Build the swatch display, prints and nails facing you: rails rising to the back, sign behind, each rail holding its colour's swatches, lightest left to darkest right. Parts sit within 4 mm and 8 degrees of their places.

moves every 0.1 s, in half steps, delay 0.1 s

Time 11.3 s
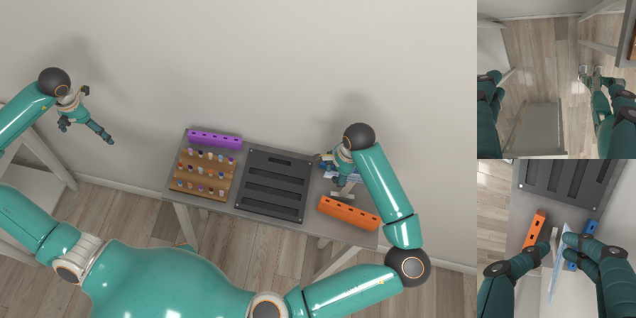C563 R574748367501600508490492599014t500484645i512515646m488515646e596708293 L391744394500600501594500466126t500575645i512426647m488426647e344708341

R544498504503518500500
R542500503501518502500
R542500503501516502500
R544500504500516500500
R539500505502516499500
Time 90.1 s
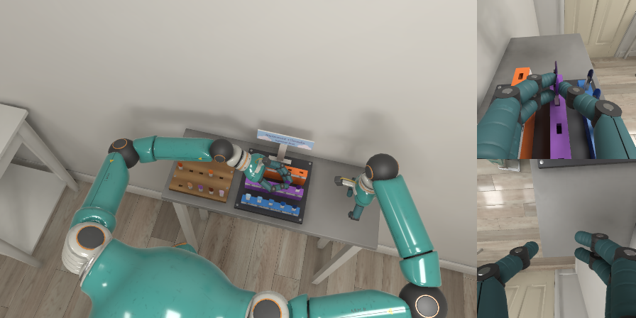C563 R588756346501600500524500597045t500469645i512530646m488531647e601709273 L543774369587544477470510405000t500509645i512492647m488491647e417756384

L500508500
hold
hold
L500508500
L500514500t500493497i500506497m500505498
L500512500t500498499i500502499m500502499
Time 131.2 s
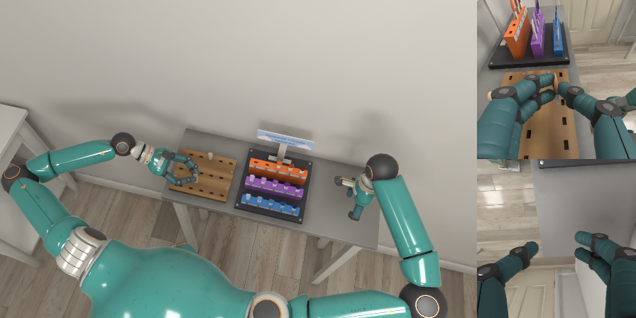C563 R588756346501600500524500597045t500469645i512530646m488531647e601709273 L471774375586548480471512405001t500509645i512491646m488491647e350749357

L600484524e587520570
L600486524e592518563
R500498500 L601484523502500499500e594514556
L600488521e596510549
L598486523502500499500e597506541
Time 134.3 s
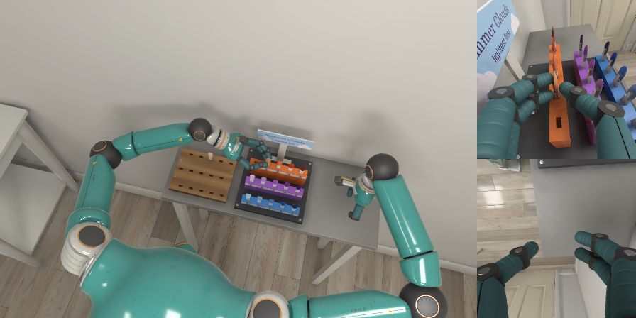C563 R588756346501600500524500597045t500469645i512530646m488531647e601709273 L527772388587544480470517406006t500512645i512488646m488489647e402758383

L402502527497500502500t500502500m500498500
L399516530495500504500
L402526530495500504500
L406534529496498505500
L412540527496498505500
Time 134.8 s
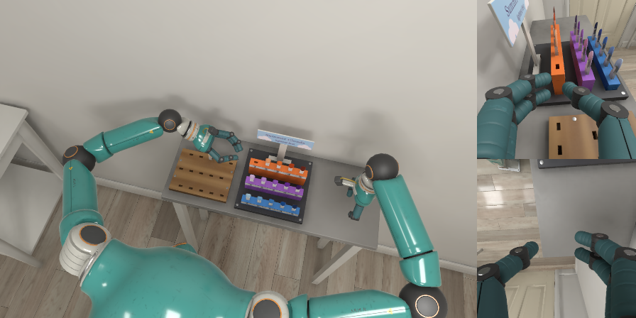C563 R588756346500600500524500597045t500469645i512530646m488531647e601709273 L500773395586546480470514406013t500516645i512486646m488485647e382759377

L426544522
L442548517
L459548512e474512480
L469544509
L482528503
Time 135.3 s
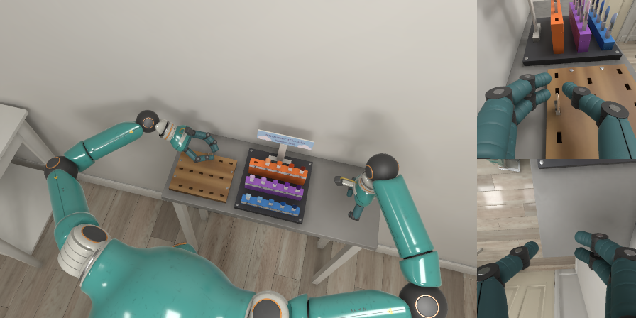C563 R588756346501600500524500597045t500469645i512530646m488531647e601709273 L482785401586548480471512405013t500516645i512486646m488485647e370762370

hold
hold
hold
hold
L500504500t500496500i500504500m500504500
L500506500t500495500m500505500
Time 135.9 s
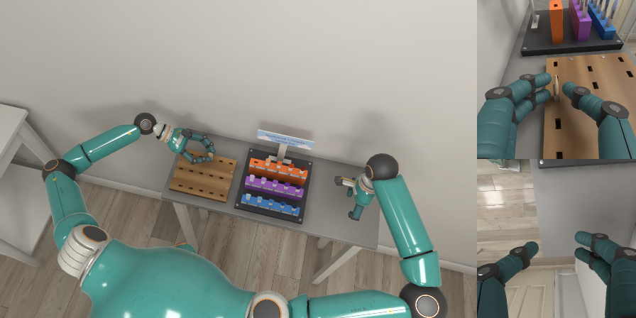C563 R588756346501600500524500597045t500469645i512530646m488531647e601709273 L480788401586548480471512405013t500516645i512486646m488485647e369763369

Lt500495500i500505500m500505500
Lt500495500i500505500m500505500
Lt500495500i500505500m500505500
L500496500t500500499i500501500m500503500
L500472500t500497498i500502498m500503498
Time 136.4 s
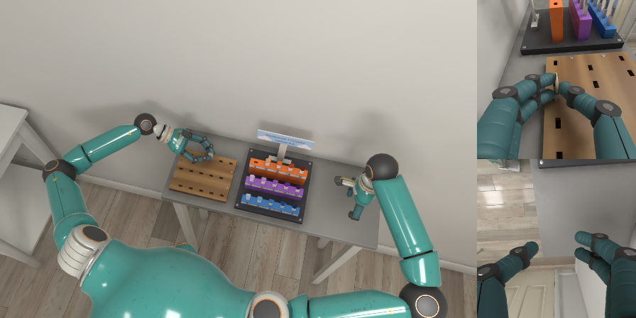C563 R588756346501600500524500597045t500469645i512530646m488531647e601709273 L480789401586548480471512405002t500510646i512491647m488491648e369763369

L506448498t500493496i500505497m500505497
L525442493t500490496i500506498m500506497
L547448486i500506498
L571458481t500492497
L584464475499502498500t500495498i500504498m500504498
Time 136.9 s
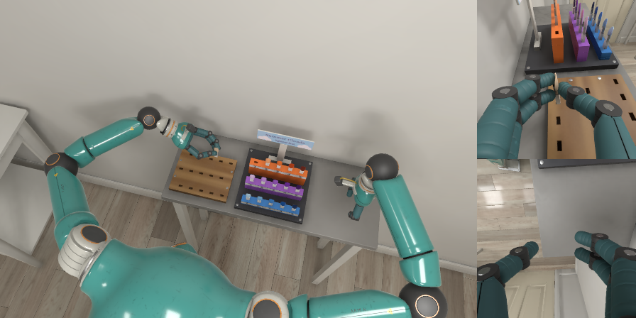C563 R588756346501600500524500597045t500469645i512530646m488531647e601709273 L487777399586548480471512405000t500509645i512491646m488492646e372759372

L590468473500502497500
L589468474
L587470476502500499500e566482530
L583474476e565482526
L564490481502500499500e552494515
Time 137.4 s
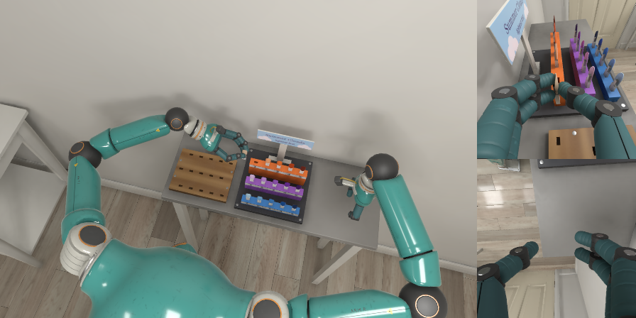C563 R588756346501600500524500597045t500469645i512530646m488531647e601709273 L511768392586547479470513406001t500509645i512491646m488491646e389756381

L541502488e533502507
L519508495e517504502
Le504502499
hold
hold
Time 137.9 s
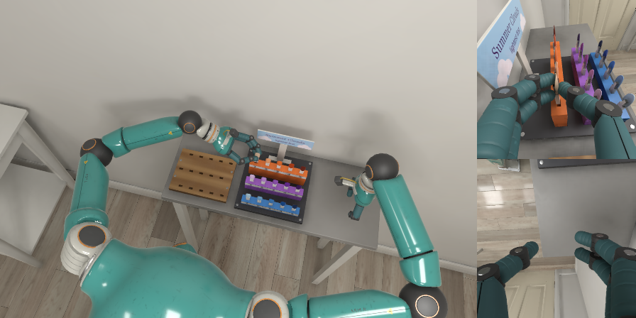C563 R588756346501600500524499597045t500469645i512530646m488531647e601709273 L518768390586546479470514406001t500509645i512491646m488491646e397755383

L500504500499502498500
L497506500499504496500
L497512500
L500512500
hold
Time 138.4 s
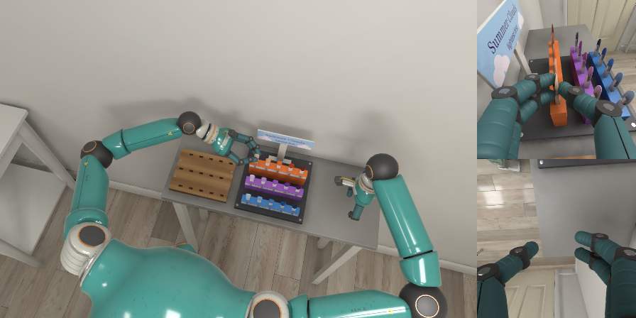C563 R588756346501600500524500597045t500469645i512530646m488531647e601709273 L518770390587545478469514406001t500509645i512491646m488491646e397757382

L500502500
hold
hold
L500508500
L500514500t500496499i500503499m500503499
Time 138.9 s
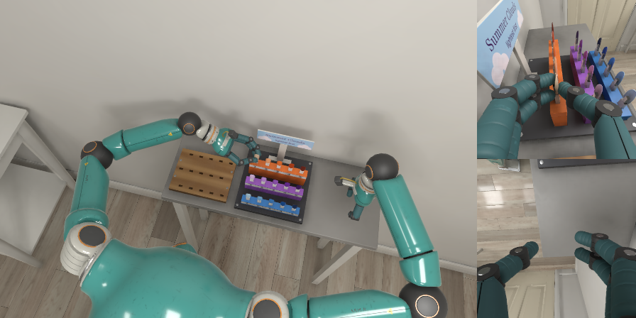C563 R588756346501600500524500597045t500469645i512530646m488531647e601709273 L518770390587545478469514406001t500509645i512491646m488491646e397758382

L500512500t500499500i500501500m500501500
Lt500501500i500499500m500499500
Lt500502500i500498500m500498500
L499498498t500499500i500500499m500500499
L495480496498498501500t500500499i500499500m500499500
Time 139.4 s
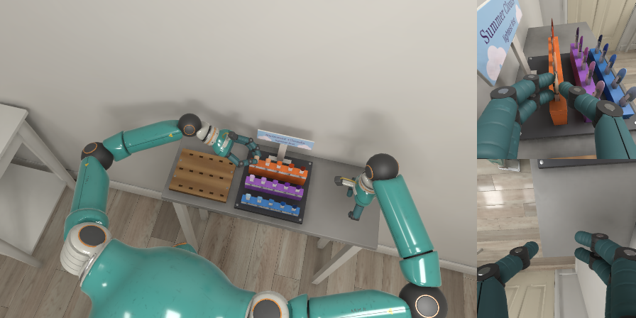C563 R588756346501600500524500597045t500469645i512530646m488531647e601709273 L518772390587545478469514406004t500511646i512489647m488490647e397759382

L485460491498494501500t500506500i500494500m500494500
L462456477497486502500t500517499i500486500m500484500
L441464462492478503500t500520500i500482500m500481500
L430468455491476505500
L430468455490478503500
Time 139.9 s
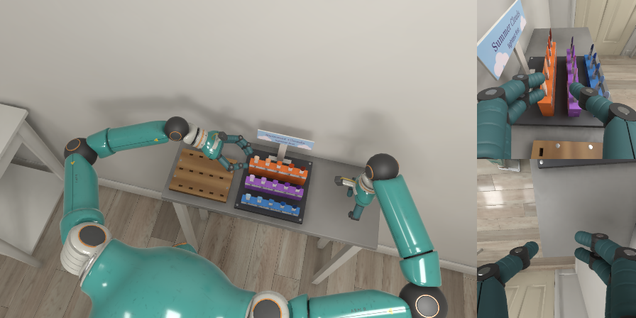C563 R588756346501600500524500597045t500469645i512530646m488531647e601709273 L509763384588546486480510402035t500528645i512475646m488474647e387752381

L437472458490478500500t500502500i500496500
L443476463492478499500
L452478467493480500500
L461482472493484500500
L478490484
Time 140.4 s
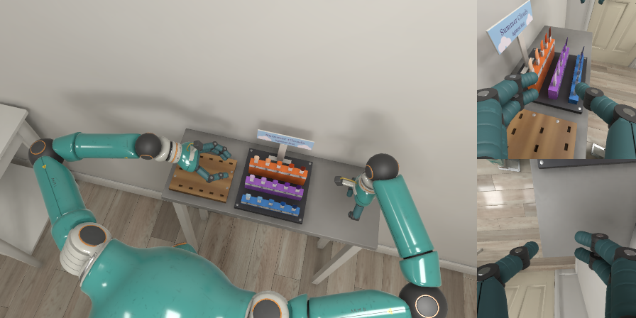C563 R588756346500600500524500597045t500469645i512530646m488531647e601709273 L493756374589546501499502400045t500532645i512470646m488470647e368741374

L492496496497498500500
hold
hold
hold
hold
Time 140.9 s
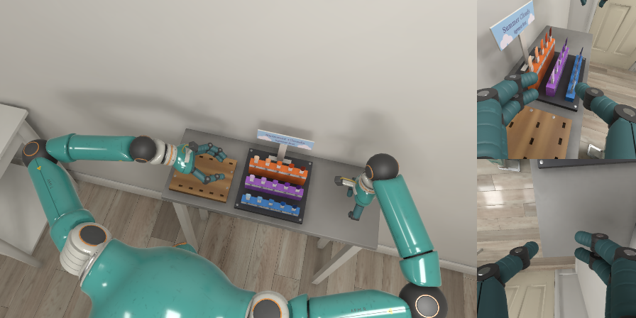C563 R588756346501600500524500597045t500469645i512530646m488531647e601709273 L491755373589545502502501400045t500532645i512470646m488470647e365739372

hold
hold
hold
hold
hold
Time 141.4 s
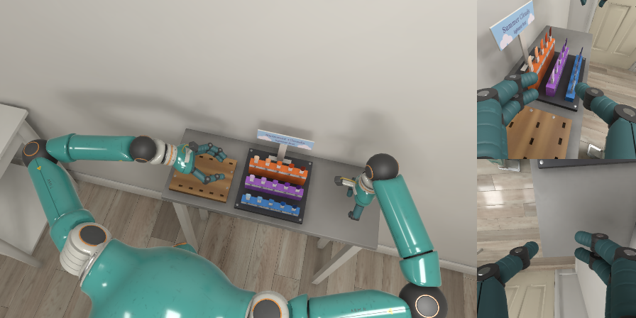C563 R588756346501600500524500597045t500469645i512530646m488531647e601709273 L491755373589545502501501400045t500532645i512470646m488470647e365739372

done
